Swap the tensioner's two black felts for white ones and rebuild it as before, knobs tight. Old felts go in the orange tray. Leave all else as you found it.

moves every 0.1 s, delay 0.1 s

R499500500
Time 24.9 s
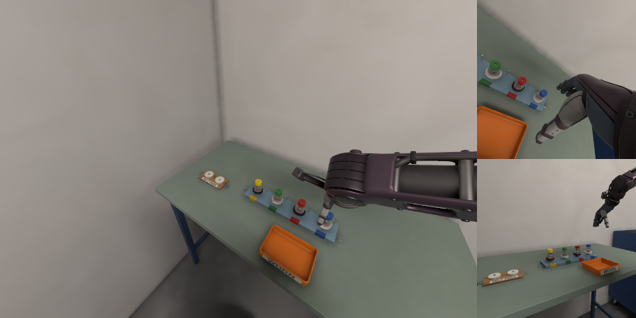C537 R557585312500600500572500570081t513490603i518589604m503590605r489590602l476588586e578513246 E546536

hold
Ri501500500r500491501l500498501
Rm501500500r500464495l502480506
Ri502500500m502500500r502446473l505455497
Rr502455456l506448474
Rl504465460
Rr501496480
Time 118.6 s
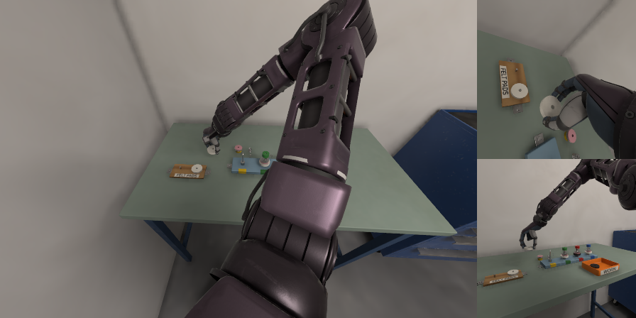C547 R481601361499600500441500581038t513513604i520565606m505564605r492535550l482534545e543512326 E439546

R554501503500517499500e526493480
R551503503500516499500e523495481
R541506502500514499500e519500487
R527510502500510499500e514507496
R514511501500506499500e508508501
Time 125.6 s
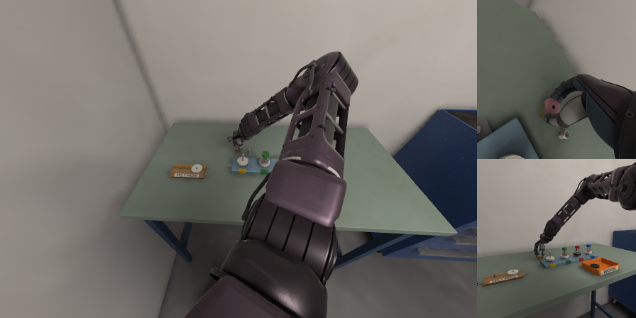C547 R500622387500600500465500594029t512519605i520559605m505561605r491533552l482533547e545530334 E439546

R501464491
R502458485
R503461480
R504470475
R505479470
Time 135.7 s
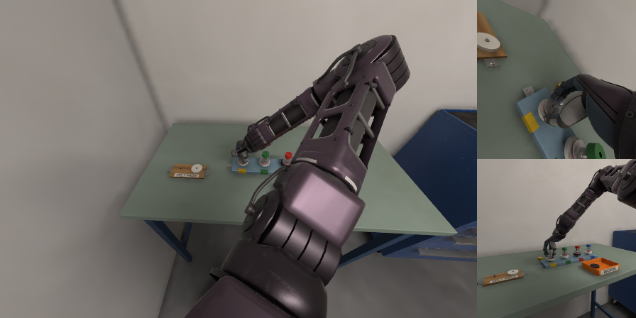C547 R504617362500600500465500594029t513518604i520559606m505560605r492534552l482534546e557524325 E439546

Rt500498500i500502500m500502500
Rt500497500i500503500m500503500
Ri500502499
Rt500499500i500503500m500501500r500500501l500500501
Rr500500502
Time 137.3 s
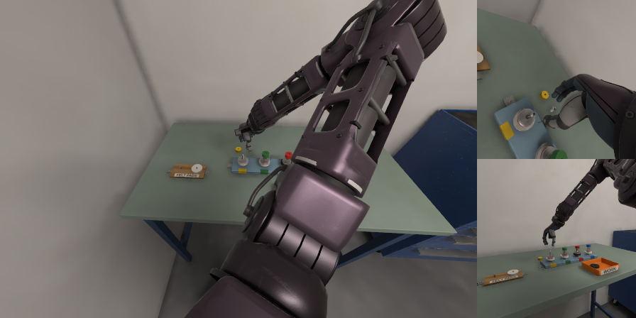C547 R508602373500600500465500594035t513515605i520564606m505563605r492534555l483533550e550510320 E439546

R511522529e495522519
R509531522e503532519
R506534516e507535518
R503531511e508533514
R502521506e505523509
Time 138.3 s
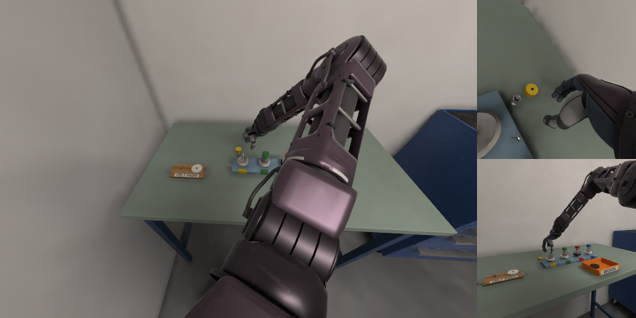C547 R513619386500600500465500594035t513515605i520564606m505563605r492534556l483533550e551525329 E439546

R496499496500514500500
R494499495500519500500
R494499495500520500500
R494500495500520500500
R495500495500520500500
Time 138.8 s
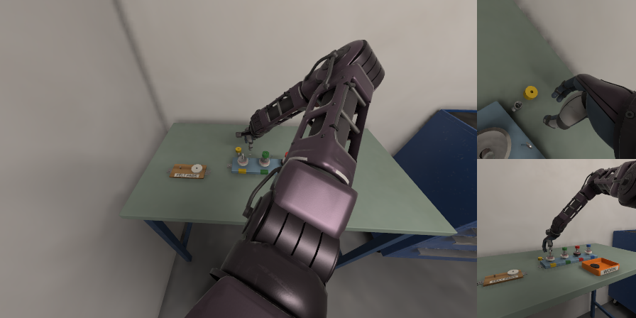C547 R511618385500600500488500599035t513515605i520564606m505563605r492534556l483533550e551528330 E439546

R494500495500520500500
R494500496500520500500
R494500496500519500500
R495500495500520500500
R494500495500520500500
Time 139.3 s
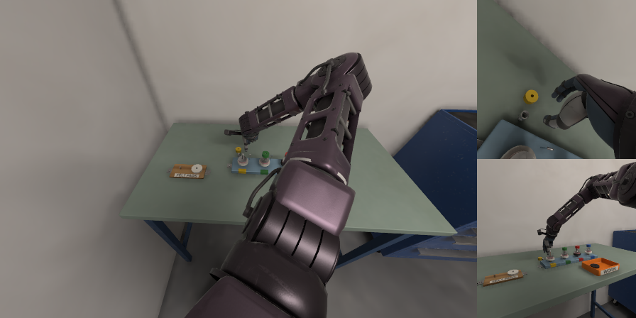C547 R509619383499600500521500598035t513515605i520564606m505563605r492534556l483533550e550534332 E439546

R494499495500520500500
R494500496500520499500
R494500496500519499500e493517507
R494500495500519500500e492517507
R495500495500518500500e492514506
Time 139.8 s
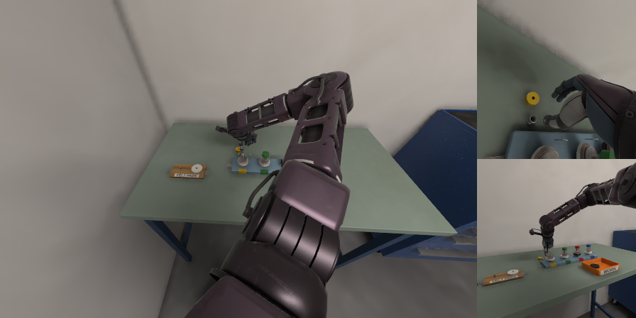C547 R506618382500600500551500586035t513515605i520564606m505563605r492534556l483533550e548542336 E439546

R496499497500513500500e495511504
Re497505502
hold
R500500499
hold
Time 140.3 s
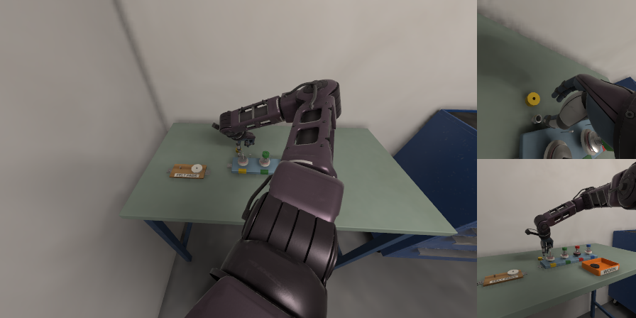C547 R505618381500600500564500577035t513515605i520564606m505563605r492534556l483533550e546545337 E439546

R500499499500503500500e496494501
R498499498500509500500e486488504
R496499497500515500500e479485506
R494500496500518500500e474486507
R494500496500519500500e472488507
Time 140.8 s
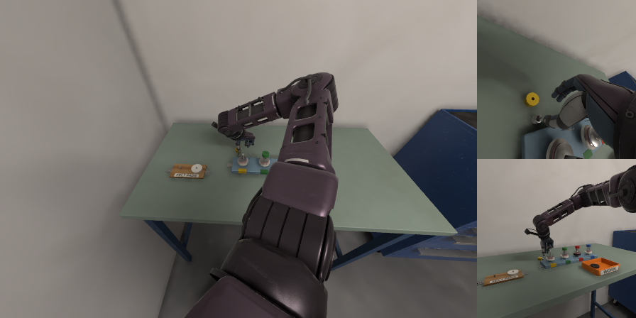C547 R505618380500600500573500568035t513515605i520564606m505563605r492534556l483533550e540540339 E439546

R495500496500519500500e471487506
R495500496500520500500e472487504
R495499496500520500500e472488503
R495500496500520500500e472489502
R495499496500519500500e473492502
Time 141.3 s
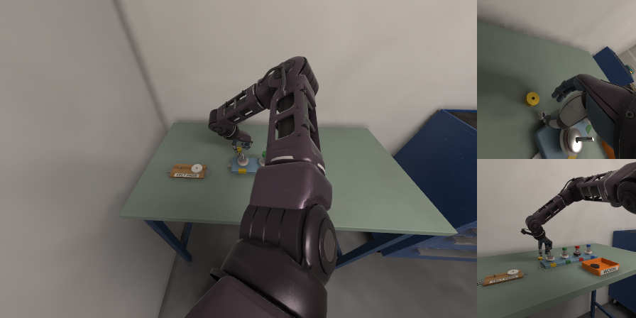C547 R503618379500600500591500541035t513515605i520564606m505563605r492534556l483533550e526533340 E439546

R496500496500520500500e475493501
R496499496500520500500e476494500
R496499497500517500500e479496500
R497499498500510500500e487499500
hold
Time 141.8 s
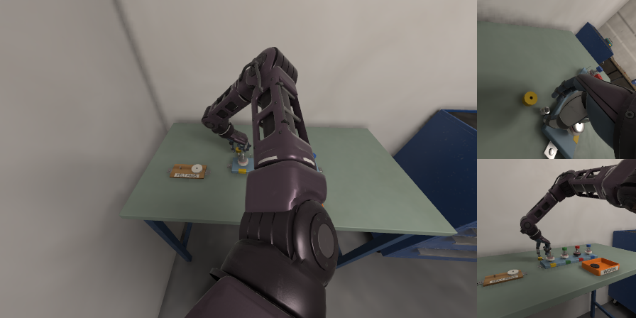C547 R501619377500600500599500512035t513515605i520564606m505563605r492534556l483533550e516531341 E439546

hold
hold
hold
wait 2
R501499498
hold
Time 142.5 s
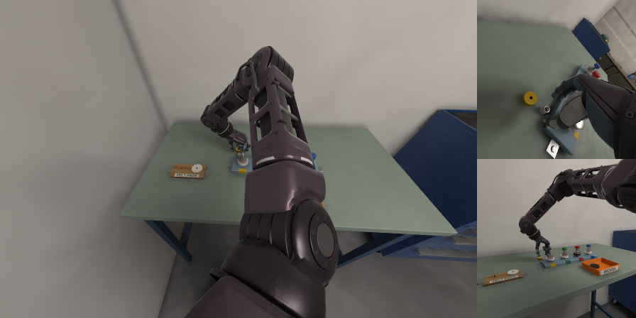C547 R501619377500600500599500510035t513515605i520564606m505563605r492534556l483533550e516531341 E439546

hold
hold
R501508499t500503500i500496500m500498500e493503501
R501515499i500497499e486504501
R502519499t500505499i500496499m500497499r500500498l500500498e481505501
R500516499t500502500m500499500r500499500l500500499e482503500
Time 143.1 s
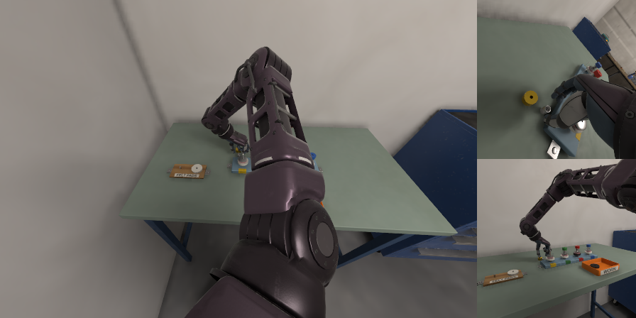C547 R501622377500600500599500510031t513518605i519560605m505562605r492534555l483533550e512532341 E439546

R501510499t500504500i500497500m500498500r500500499l500500499
R500504499t500501500i500501500m500500501r500500501l500500501
Rt500504499i500499500m500498499r500500499l500500499
Rt500499500m500498500r500500501l500500501
Ri500499500
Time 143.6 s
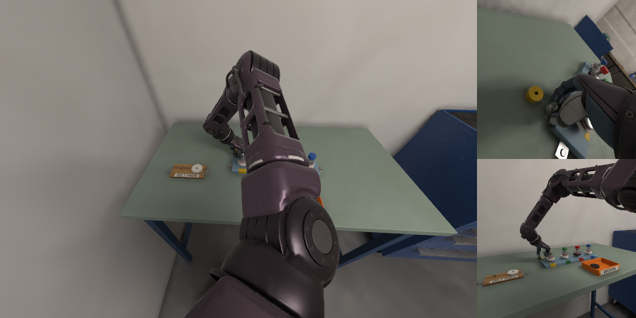C547 R502626377500600500599500510024t513522604i519558605m505559605r492534555l482533549e509533341 E439546

Rt500502501i500496501m500496501
Rm500495500
Rt500505500i500496500m500495500
Rt500505500i500493500m500494500
Rt499505500m500495500
Rt500505500i500494500m500495500
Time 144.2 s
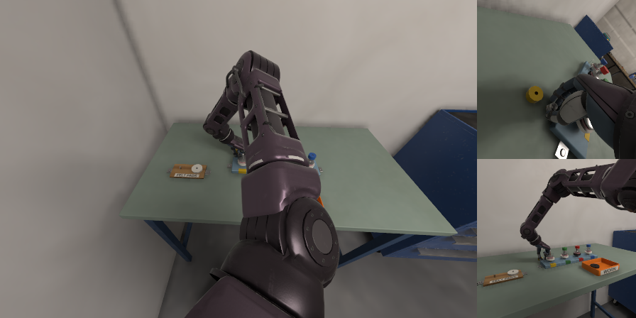C547 R502626377500600500599500510014t513526605i520552606m505552605r492534556l482533550e509533341 E439546

Rt500505500i500493500m500495500
Rt500500499i500498500m500495500
Rt500503499i500496499m500499499
Rt501507498i499496498m500499499r500500499l500500499
Rr500500498l500500498
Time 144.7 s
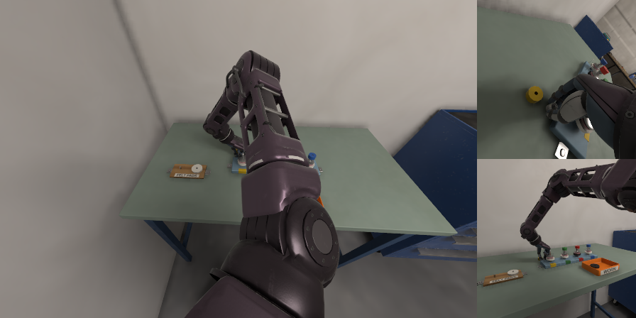C547 R502626377500600500599500510009t512526605i520548606m505547605r492534556l482533550e509533341 E439546

R500499499r500500497
R500495499l500500498
R500488499e501492498
R500484498500496500500e501486496
R500483497500489500500e504482494
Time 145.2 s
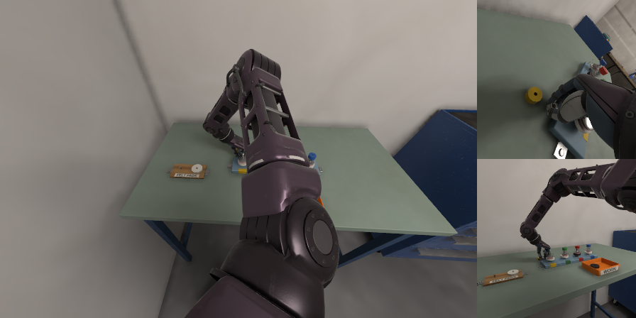C547 R502624377500600500599500511008t513528605i520549606m505548605r492534553l482533547e509530340 E439546

R501485496500482500500e507482494
R501485496500479500500
R501486497500479500500
R501486497500479500500
R501486496500479500500
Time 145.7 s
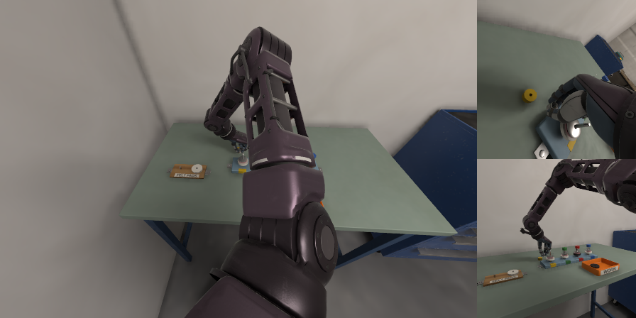C547 R502617376500600500592500539008t513528605i520549606m505548605r492534553l482533547e514521337 E439546

R500486496501479499500
R500486496501479499500
R500486496500479500500
R501486496500479500500
R501486496500479500500e512484489
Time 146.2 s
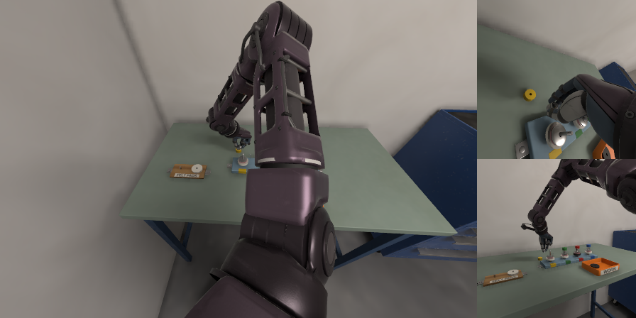C547 R502610375500600500573500569008t513528605i520549606m505548605r492534553l482533547e520513332 E439546

R501487495500478500500e511484488
R500487495500478500500
R501487494500479500500e521489489
R501487493500479500500e523491489
R502488492500479500500
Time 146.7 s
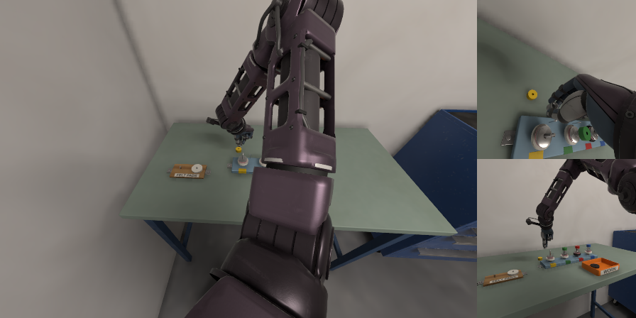C547 R503604373500600500544500590008t513528605i520549606m505548605r492534553l482533547e528506327 E439546

R501489491500479500500
R501491489500479500500
R501493488500479500500
R502496487500479500500
R502499486500479500500
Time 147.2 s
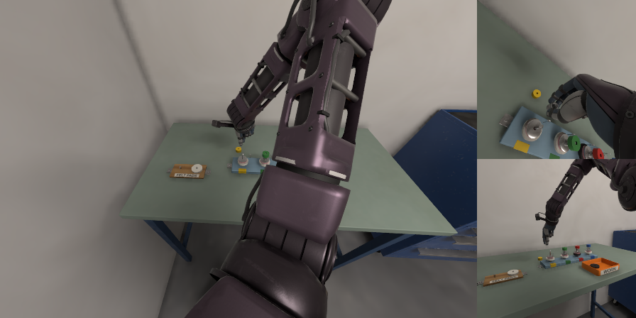C547 R503600369500600500510500599008t513528605i520549606m505548605r492534553l482533547e537503321 E439546

R502502486500479500500
R502505487500479500500e519504495
R501507489500479500500e517507497
R501510492500479500500e516510500
R500509495500484500500e513510501
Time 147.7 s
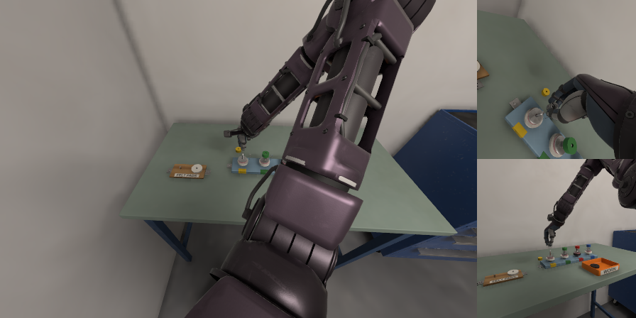C547 R504602363499600500476500597008t513528605i520549606m505548605r492534553l482533547e546505318 E439546

R500505498500491500500
hold
hold
hold
hold
R499500500
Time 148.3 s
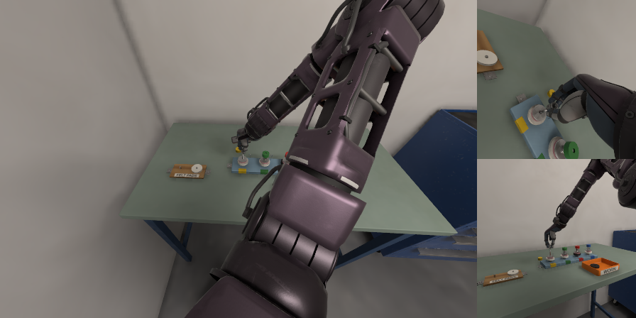C547 R504604362499600500465500594008t513528605i520549606m505548605r492534553l482533547e548506319 E439546

R498500500
R498500500
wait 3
R500501499
R501503500
R501505500
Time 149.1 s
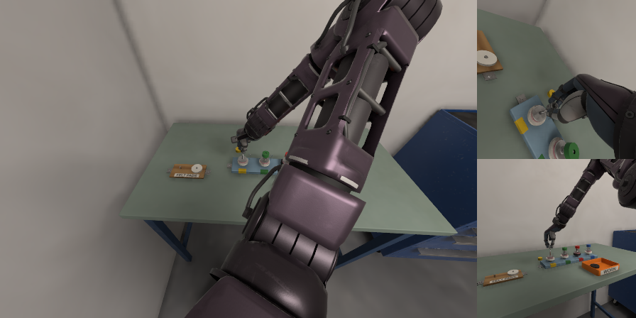C547 R504604363499600500465500594008t513528605i520549606m505548605r492534553l482533547e548507319 E439546

R500507500
R499512499
R499517499
R499518499
R500515499
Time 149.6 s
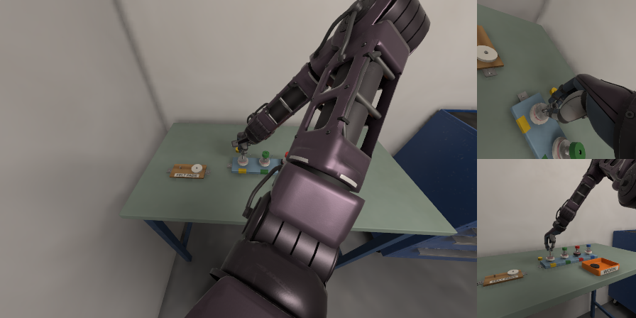C547 R504610363499600500465500594008t513528605i520549606m505548605r492534553l482533547e550513323 E439546

R499509499
hold
R499500499
hold
hold
Rt501503499i500498499
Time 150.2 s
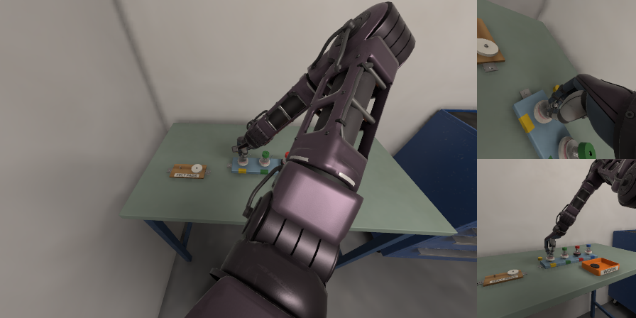C547 R504613363499600500465500594008t513528605i520549606m505548605r492534553l482533547e551515324 E439546

R499499499t501500500i500499500m500499500
R499498499t500498500i500502500m500502500
R499497499t500496500i500504500m500505500
R500494500t499490499i500512499m500512499r500500501l500500501
R500490500t500488500i499515499m500514500r500500502
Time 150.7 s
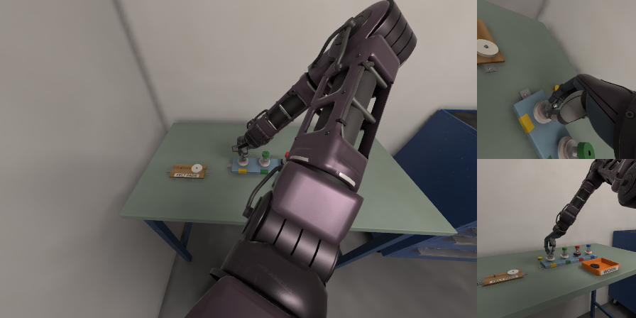C547 R504612363499600500465500594017t513524605i520553606m505553605r492534553l482533547e550514323 E439546

R499484499t500491500i499511500
R499479500l500500501
R497478509i500501500r500500501l500500502
R495481521
R492489533
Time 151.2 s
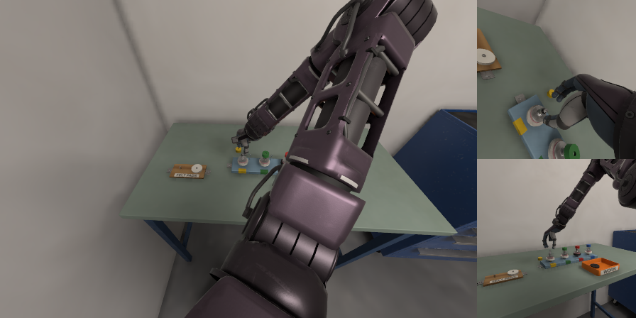C547 R504603366499600500465500594036t513515605i520564606m505564605r492534555l482533550e546506320 E439546

R490498541
R491509540
R492519534
R494529525501500500500
R496536519e499537524
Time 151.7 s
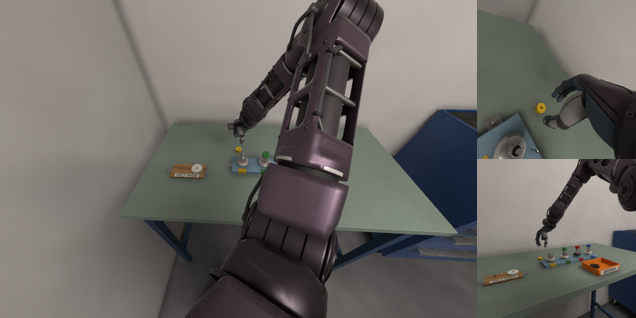C547 R500608383500600499465501594037t513515605i520564605m505564605r492534555l482533550e537513329 E439546

R497535513
R498528509
R498516504
hold
hold
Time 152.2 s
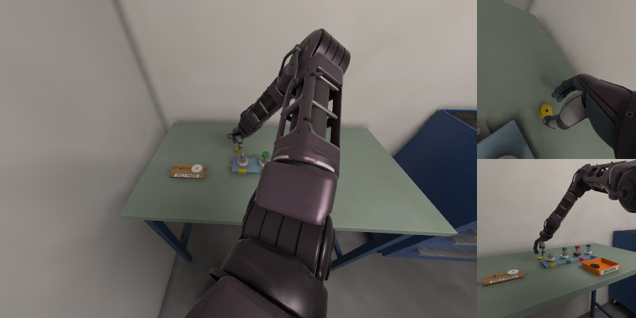C547 R499620387500600500465500594037t513515605i520564605m505564605r492534555l482533550e537524334 E439546

hold
hold
R501508499
R501515499
R501519499
R501516500
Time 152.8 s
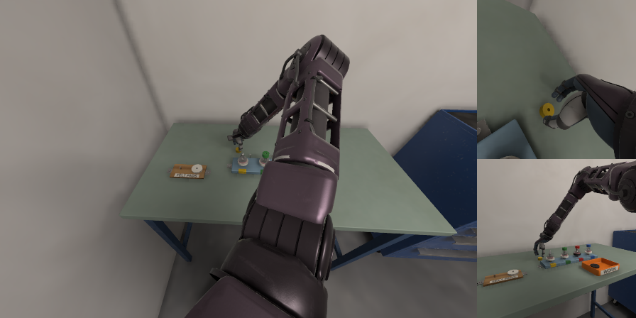C547 R500624387500600500465500594037t513515605i520564605m505564605r492534555l482533550e539529336 E439546

R500510499
R500504499
hold
hold
hold
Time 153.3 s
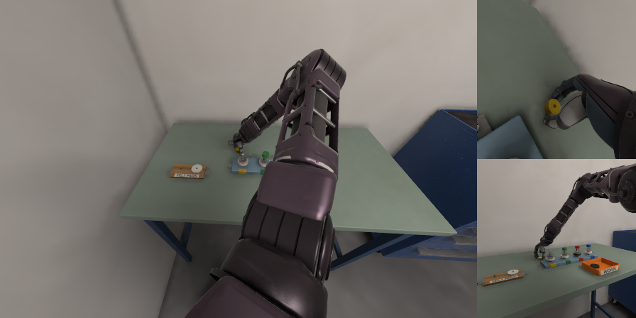C547 R500627387500600500465500594037t513515605i520564605m505564605r492534555l482533550e540531336 E439546

Rt500506500i500495500m500495500
hold
Rt500506500i500495500m500495500
Rt500505500i500494500m500494500
Rt500505500i500494500m500495500
Rt500505500i500494500m500494500
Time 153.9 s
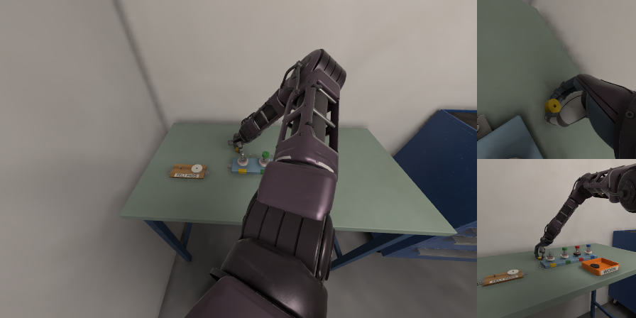C547 R500627387500600500465500594023t513521605i520557606m505557606r492534555l482533550e540531336 E439546

Rt500504499i500498499m500498499
Rt501511497i499496499m500495498r499500499l501500499
Rt501518494i499493497m500493496r500500497l501500498
Rt502519493i499492497m500491496
Rt501519494i499490497m499490496l501500498
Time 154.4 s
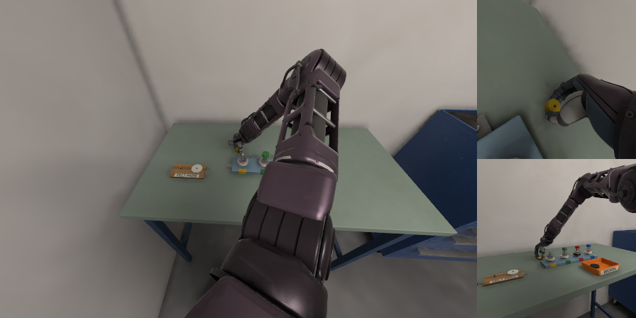C547 R500627387500600500465500594020t513523604i520555605m506556605r492534553l482533549e540531336 E439546

Rr500500498l501500498
R499498499r500500498
R499492499r500500498l500500498
R500483498500499500500
R501467493500495500500r499500498l500500498
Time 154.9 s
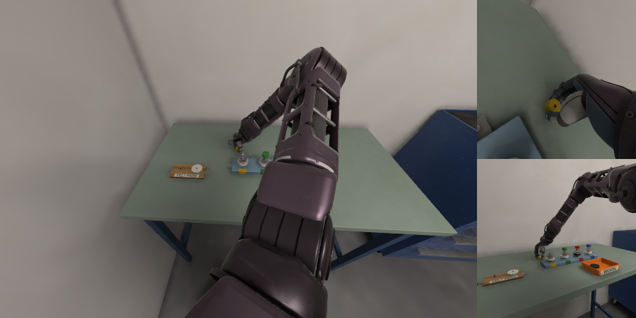C547 R500625387500600500464500593019t513523604i520555605m505556605r492534550l483533546e539529335 E439546

R502455487500490500500
R503451481500488500500
R504455478500488500500r500501498l500501499
R504465474500489499500
R504475469500489499500
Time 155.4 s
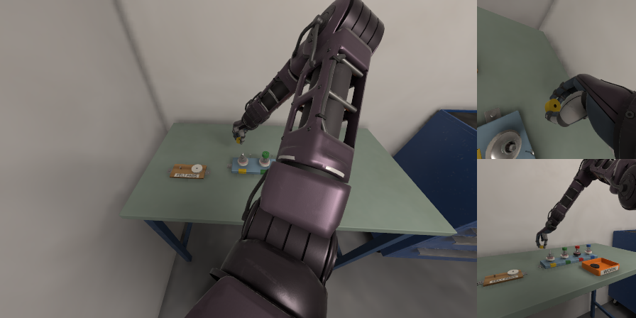C547 R501605379500600500449499586019t513523604i520555605m505556605r492534548l482534544e541510325 E439546

R505488462500489500500
R506498459499489500500r500501499l500501499
R505507466499491500500
R503512478500493499500
R500510489500496500500
